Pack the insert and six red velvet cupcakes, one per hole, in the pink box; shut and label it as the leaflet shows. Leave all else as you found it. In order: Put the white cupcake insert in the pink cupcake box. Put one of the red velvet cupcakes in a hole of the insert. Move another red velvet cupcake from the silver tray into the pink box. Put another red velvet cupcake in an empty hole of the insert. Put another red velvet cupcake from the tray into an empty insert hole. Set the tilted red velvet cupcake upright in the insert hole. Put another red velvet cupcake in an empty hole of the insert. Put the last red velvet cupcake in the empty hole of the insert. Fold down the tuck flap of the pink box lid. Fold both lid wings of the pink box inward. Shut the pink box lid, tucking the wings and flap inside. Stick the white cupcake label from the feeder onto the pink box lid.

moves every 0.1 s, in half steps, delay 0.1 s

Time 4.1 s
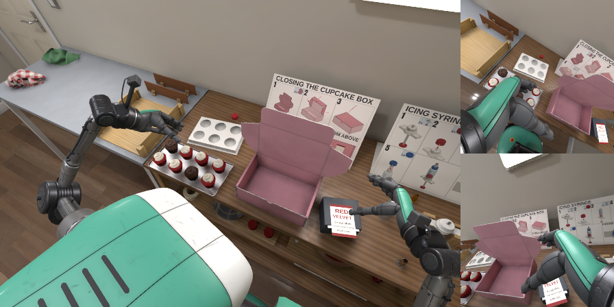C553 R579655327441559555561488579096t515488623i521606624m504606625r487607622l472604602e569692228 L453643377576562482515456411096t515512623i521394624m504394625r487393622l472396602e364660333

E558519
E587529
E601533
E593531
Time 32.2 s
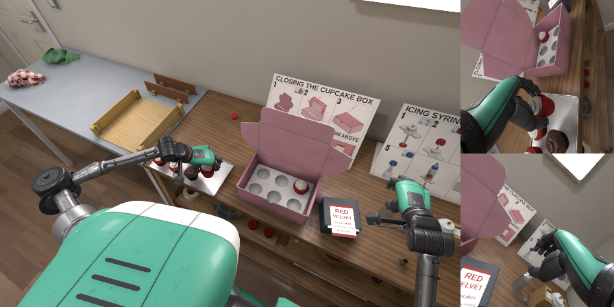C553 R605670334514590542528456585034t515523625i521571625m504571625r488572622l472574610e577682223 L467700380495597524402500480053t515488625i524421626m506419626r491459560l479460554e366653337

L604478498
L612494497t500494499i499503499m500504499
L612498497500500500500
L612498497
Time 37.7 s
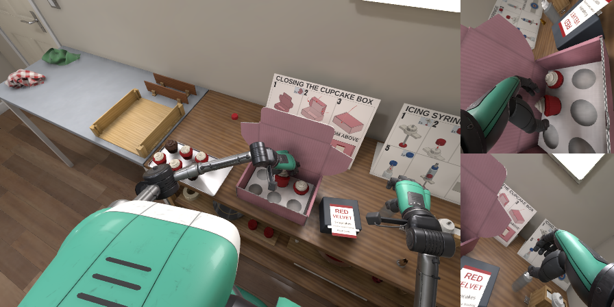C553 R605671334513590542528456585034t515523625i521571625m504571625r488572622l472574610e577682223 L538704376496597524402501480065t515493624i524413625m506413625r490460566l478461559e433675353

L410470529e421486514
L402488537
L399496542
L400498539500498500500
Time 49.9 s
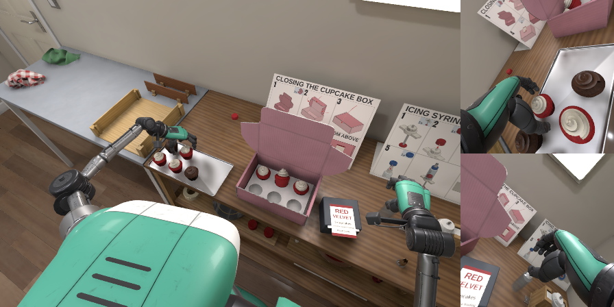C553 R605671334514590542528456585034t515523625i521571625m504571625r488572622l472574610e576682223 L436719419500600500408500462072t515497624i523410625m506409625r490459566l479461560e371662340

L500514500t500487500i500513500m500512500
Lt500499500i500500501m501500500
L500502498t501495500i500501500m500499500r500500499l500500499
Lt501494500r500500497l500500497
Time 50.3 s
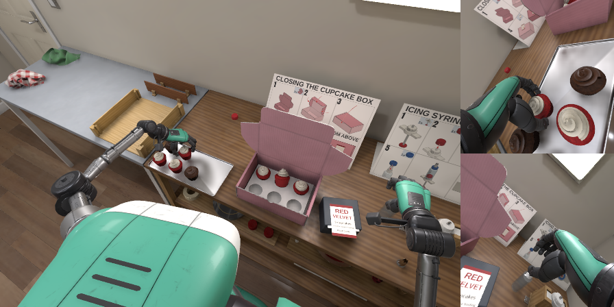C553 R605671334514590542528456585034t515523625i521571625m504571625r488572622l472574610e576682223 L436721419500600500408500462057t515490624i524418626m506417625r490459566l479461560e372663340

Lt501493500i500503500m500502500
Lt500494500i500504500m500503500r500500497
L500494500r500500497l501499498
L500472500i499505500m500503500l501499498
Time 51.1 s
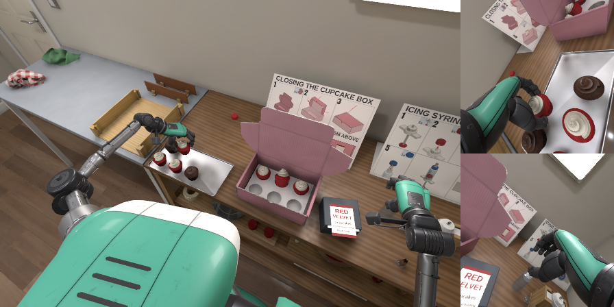C553 R605671334514590542528456585034t515523625i521571625m504571625r488572622l472574610e576682223 L437709419500600500408500462053t515487624i523420626m506418626r491459560l479459554e371660340

L552420467t500494499m500503499r499499499e502478510
L574450454
L586476447
L594494443
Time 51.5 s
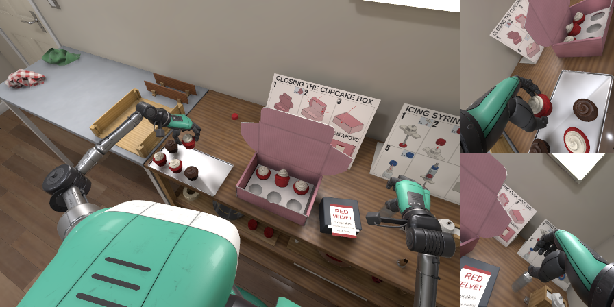C553 R605671334514590542528456585034t515523625i521571625m504571625r488572622l472574610e576682223 L448695411500600500408500462052t515486624i523420626m506419625r490458559l479459553e370656341

L593498441
L593500441
L593500441
L593500441
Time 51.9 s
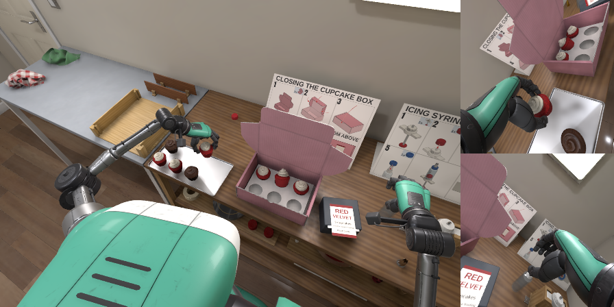C553 R605671334514590542528456585034t515523625i521571625m504571625r488572622l472574610e576682223 L468694399500600500408500462051t515486624i523420626m506419625r490458559l479459553e375660344

L593500441
L593500441t501494500i500505499
L594498443500500500500
L593498441e570518527
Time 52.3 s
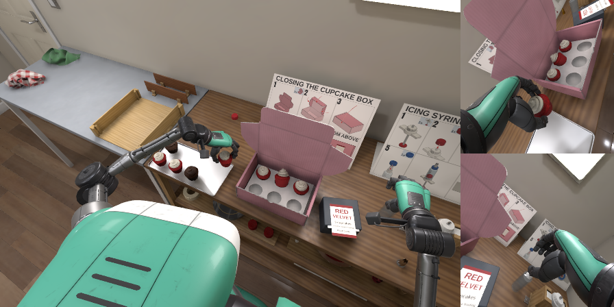C553 R605671334514590542528456585034t515523625i521571625m504571625r488572622l472574610e576682223 L487694387500600500408500462050t515486624i523421625m506419625r490458559l479459553e386665349

L593500441
L593500441500500500500
L595498441
L595498441
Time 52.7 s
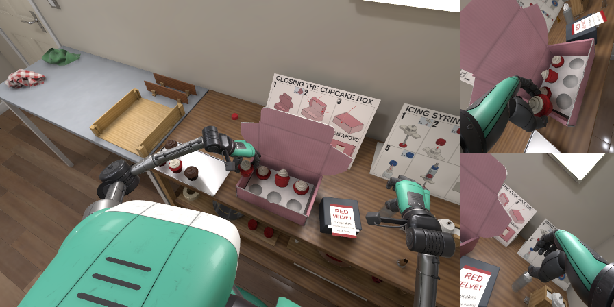C553 R605671334514590542528456585034t515523625i521571625m504571625r488572622l472574610e577682223 L506694375500600500407500462050t515485624i523421625m506420625r490458559l479459553e401669354

L593500441500500500500
L593500441
L593498441
L593498441
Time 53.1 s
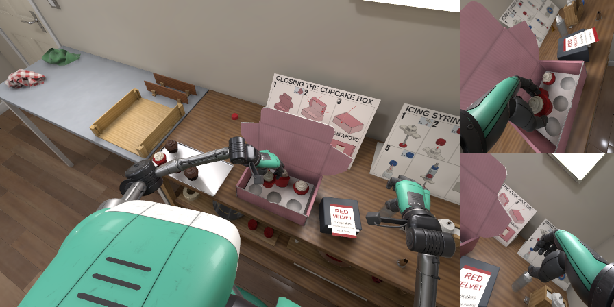C553 R605671334514590542528456585034t515523625i521571625m504571625r488572622l472574610e577682223 L523694364500600500407500462050t515485624i523421625m506420625r490458559l479459553e420672356

L592500444
L581510450
L563520463e556498485
L536528479
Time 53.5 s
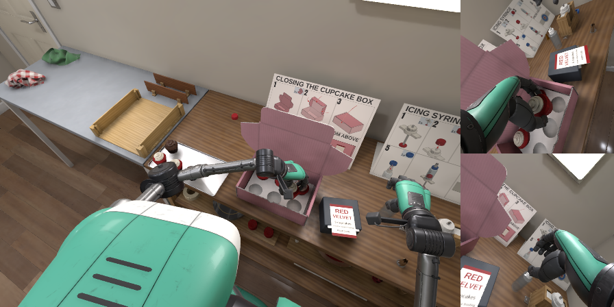C553 R605671334514590542528456585034t515523625i521571625m504571625r488572622l472574610e577682223 L542695353500600500407500462049t515485624i523421625m506420625r490458559l479459553e438672353

L513526495
L500518502
hold
hold
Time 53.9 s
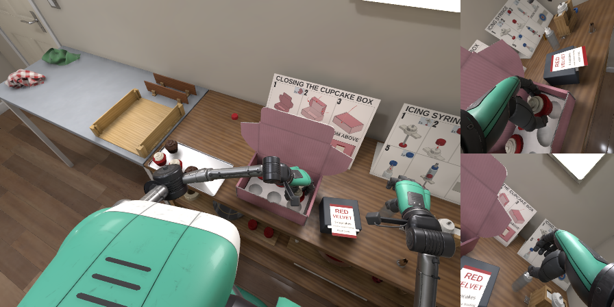C553 R605671334514590542528456585034t515523625i521571625m504571625r488572622l472574610e576682223 L547700350500600500407500462049t515485624i523421625m506420625r490458559l479459553e442673352

hold
L502518501
L503540503
L501558504
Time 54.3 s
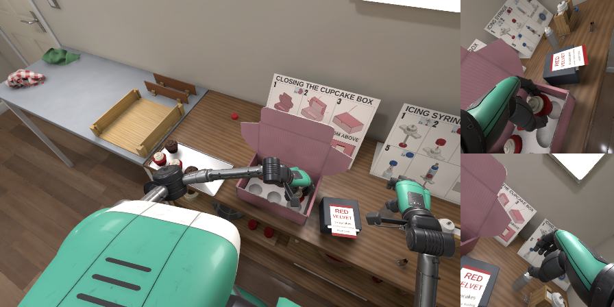C553 R605671334514590542528456585034t515523625i521571625m504571625r488572622l472574610e576682223 L547703350500600500407500462049t515485624i523421625m506420625r490458559l479459553e442674351

L500560502
L500554500
L500542500
L500534500500498500500
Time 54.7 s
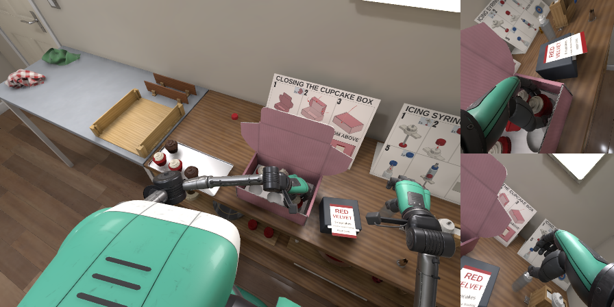C553 R605671334514590542528456585034t515523625i521571625m504571625r488572622l472574610e576682223 L547714351500600500407500462049t515485624i523421625m506420625r490458559l479459553e440678349

L500530500
L500524500
L498516500t500496500i500502500m500501500
Lt500499500i500501500
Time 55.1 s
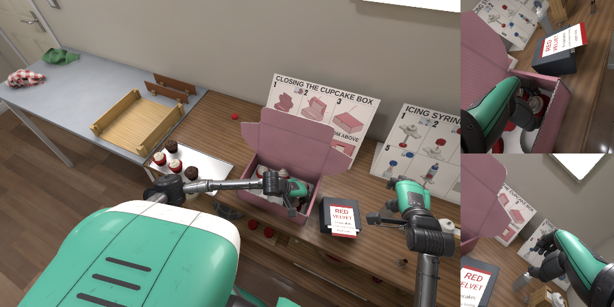C553 R605671334514590542528456585034t515523625i521571625m504571625r488572622l472574610e576682223 L548720351500600500408500462049t515485624i524421625m506420625r490458559l479459553e440681348

Lt500501500i500499500m500499500
L500500500t500502500i500499500m500498500
Lt500502500i500498500m500497500
Lt500503500i500497500m500497500
Lt500506500i500495500m500495500r500500501l500500501
Lt500505500m500497500r500500502
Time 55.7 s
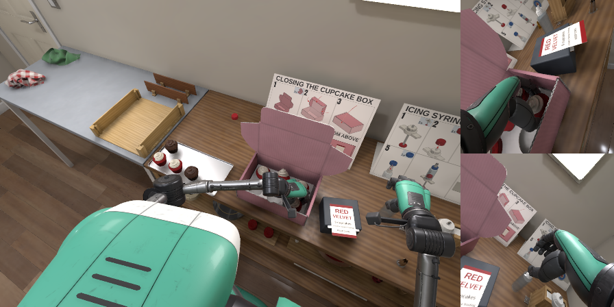C553 R605671334514590542528456585034t515523625i521571625m504571625r488572622l472574610e576682223 L547721351500600500408500462054t515487624i524419625m506417625r490458559l479459553e440681347

Li500497500r500499503l500500503
Lr500499503l500500502
Lr500500502l501502503
Lr500500502l501502503
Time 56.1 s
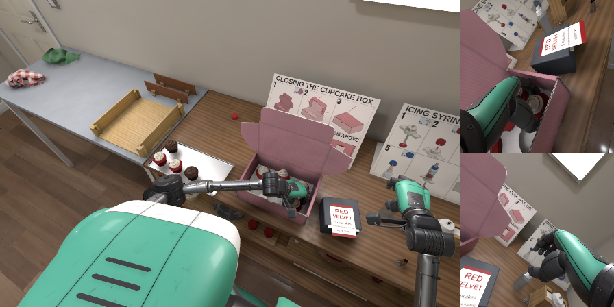C553 R605671334514590542528456585034t515523625i521571625m504571625r488572622l472574610e576682223 L547720351500600500408500462062t515492624i524415625m506414625r490458562l478459556e440681347

hold
Lr500500502l500500502
Lr500501501
L500496500r500501501
L499476502r500501501
L499450504
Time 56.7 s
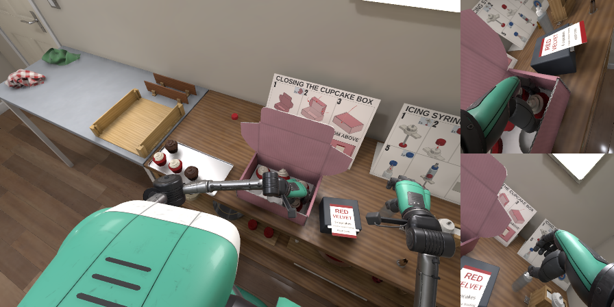C553 R605671334514590542528456585034t515523625i521571625m504571625r488572622l472574610e576682223 L547720351500600500408500462063t515492624i524415625m506414625r490459565l478461559e440681347

L499426506r500501501e506468519
L497418507500502502500t500502500i500497500m500498500
L490428521505504503500t500506500i500494500m500494500
L486448538509508504500
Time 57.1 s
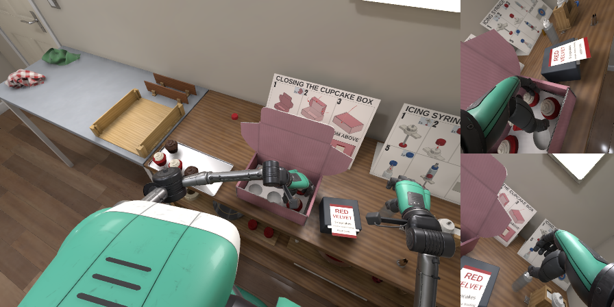C553 R605671334514590542528456585034t515523625i521571625m504571625r488572622l472574610e576682223 L547707352500600500407500462063t515492624i524414625m506414625r490460566l478461559e441676351

L484472555513510503500
L483490561515512505500
L484500563515512505500
L484502563515512505500
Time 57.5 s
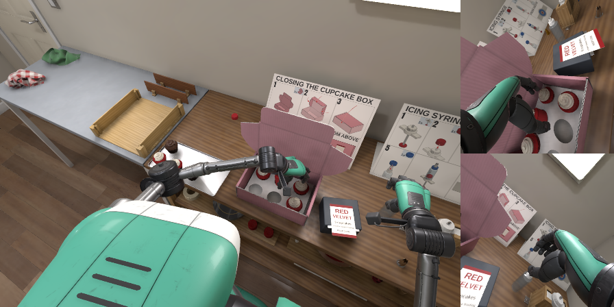C553 R605671334514590542528456585034t515523625i521571625m504571625r488572622l472574610e576682223 L544700364497599511405501469074t515498624i524409625m506408625r490460566l478461559e439671354

L483504561515512505500
L486502555515512505500
L489502542511508504500
L493500524507504503500
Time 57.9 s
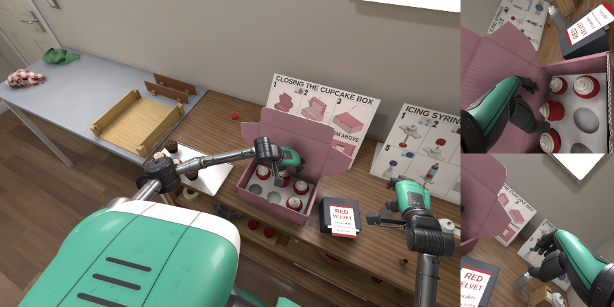C553 R605671334514590542528456585034t515523625i521571625m504571625r488572622l472574610e576682223 L541701376495598522403500477074t515498624i524409625m506408625r490460566l478461559e436668355

L496500509
hold
L500500500
hold
L500502500500502500500t500498500i500503500m500503500
L498514499502514500500t500495500m500502500
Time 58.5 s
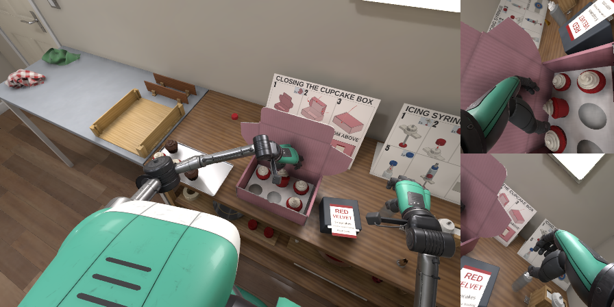C553 R605671334514590542528456585034t515523625i521571625m504571625r488572622l472574610e576682223 L540701379494597523402500478074t515498624i524409625m506408625r490460566l478461559e436668356

L493530497502524500500t500498500i500502500m500502500
L493540497502528500500t500499500e480510501
L494542499502526500500e484508500
L496540501502516500500
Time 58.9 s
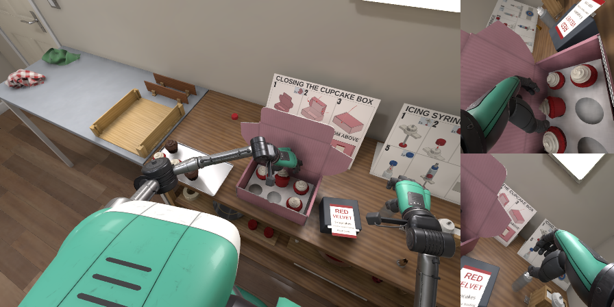C553 R605671334514590542528456585034t515523625i521571625m504571625r488572622l472574610e577682223 L540705378497597525401500490069t515495624i524411625m506410625r490460566l478461559e433670356

L499538502
L499538504
L499536506t500497500i500503500m500503500
L499528504t500491500i500509500m500508500
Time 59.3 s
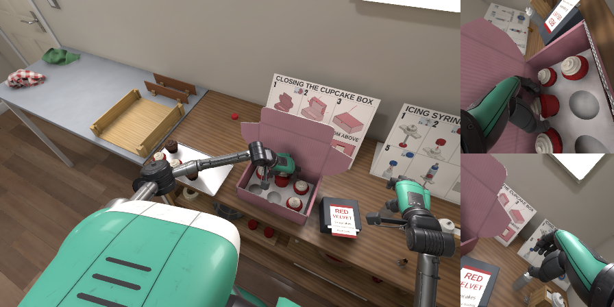C553 R605671334514590542528456585034t515523625i521571625m504571625r488572622l472574610e576682223 L539715379500597526400500499069t515495624i524411625m506411625r490460566l478461559e432672355

L500520502t500488500i500513500m500512500
Lt500489500i500511500m500512500
Lt500499500i500499500m500499500r500500499l500500499
Lt500498500i499498500r500500497l501500497
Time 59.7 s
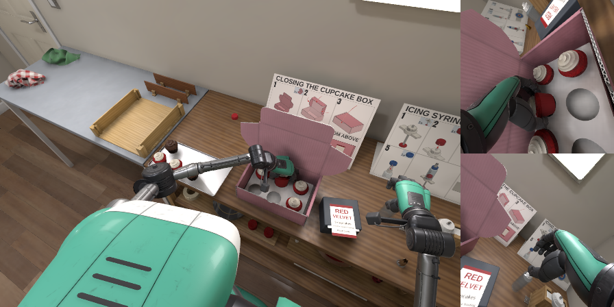C553 R605671334514590542528456585034t515523625i521571625m504571625r488572622l472574610e576682223 L539719380500597526400500499053t515487624i524420625m506419625r490460566l478461559e432674354

hold
Lt500495500i499505500m500504500r500500497
Lr500500497l500500498
L500498500l500500498
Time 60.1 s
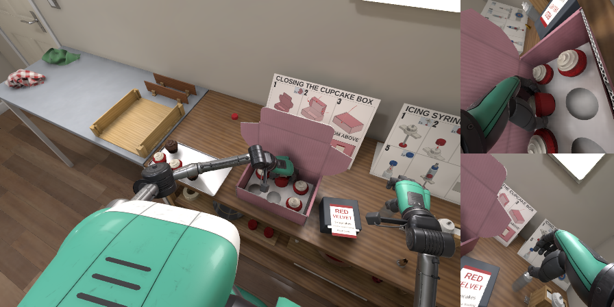C553 R605671334514590542528456585034t515523625i521571625m504571625r488572622l472574610e576682223 L539719380500597526400500499054t515486624i523418625m506417625r490460563l479461557e432674354

L500486500t500495500r500499498
L498474499504496499500t500495499r500499498l500499498
L499478496516490498500t500494499
L499492494526484498500r500499499
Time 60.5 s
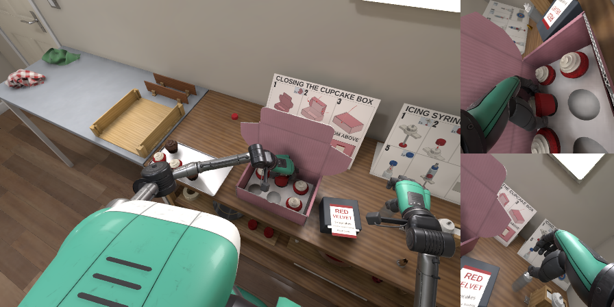C553 R605671334513590542528456585034t515523625i521571625m504571625r488572622l472574610e577682223 L539717379500596527400500498052t515486625i523420626m506419625r490459560l479460555e432673354

L500502492530480497500
L500502492530478497500
L500504492530478497500
L501504494530480497500
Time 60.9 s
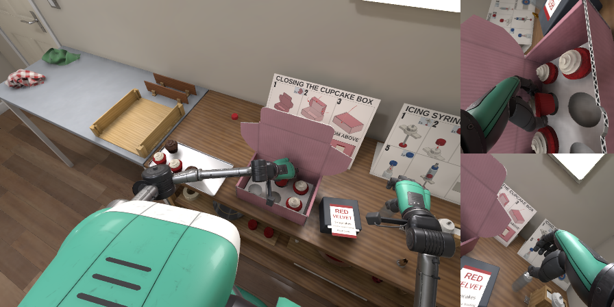C553 R605671334514590542528456585034t515523625i521571625m504571625r488572622l472574610e576682223 L539716379497589545401504486051t515485624i523420626m506419625r490458559l478460554e431675353

L499502494524486497500t501495500i500505500m500503500
L501500496516490498500
hold
L500500500
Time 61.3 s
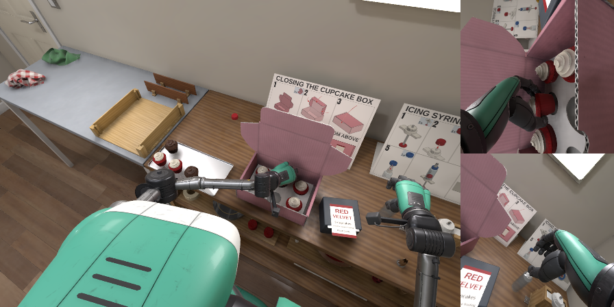C553 R605671334514590542528456585034t515523625i521571625m504571625r488572622l472574610e577682223 L539716378493581559404510476050t515485624i524421626m506420626r490458559l478460554e433678351

hold
Lt500494499i500503499m500502499
L500500498502500500500
L499508496506500501500
L499516494508500500500
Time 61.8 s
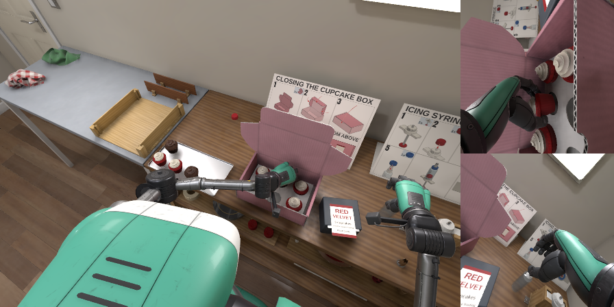C553 R605671334514590542528456585034t515523625i521571625m504571625r488572622l472574610e577682223 L539716378493580559404510475049t515485624i524421625m506421625r490458559l478460554e433679351

L497516495506500501500
L497512497504500499500t500496500m500501500
L500504498504500499500t500499500i500501500
Lt500501500i500499500m500499500
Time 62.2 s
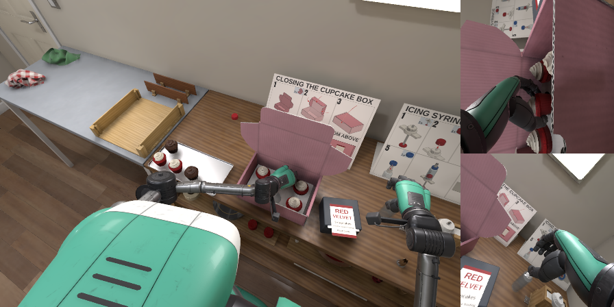C553 R605671334514590542528456585034t515523625i521571625m504571625r488572622l472574610e576682223 L538719377493577563404511476048t515484624i524421625m506421625r490458559l478460554e433680350

Lt500501500i500498500m500498500
Lt500502500i500498500m500497500
Lt500503500i500497500m500497500
Lt500506500i500495500m500494500r500500501l500500501
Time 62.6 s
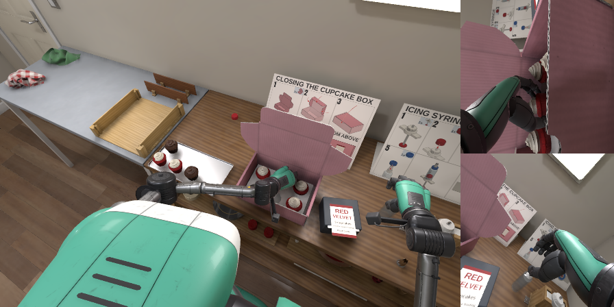C553 R605671334514590542528456585034t515523625i521571625m504571625r488572622l472574610e577682223 L539719377493577564404512476052t515486624i524419625m506419625r490458559l478460554e433681350

Lt500508500i500493500m500494500r500501503l500501502
Lm500495500r500502503l501502503
Li499497500r500502503l501502503
Lr500501503
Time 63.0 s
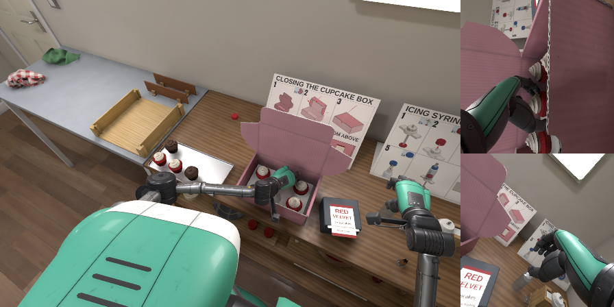C553 R605671334514590542528456585034t515523625i521571625m504571625r488572622l472574610e576682223 L539719377494577564404512476066t515493624i524412625m506413625r490459562l478461555e433681350

Ll500500502
Lr500500502
hold
Lr500499501l500499501
Lr500499501
hold
L500496500l500500501
L501478494
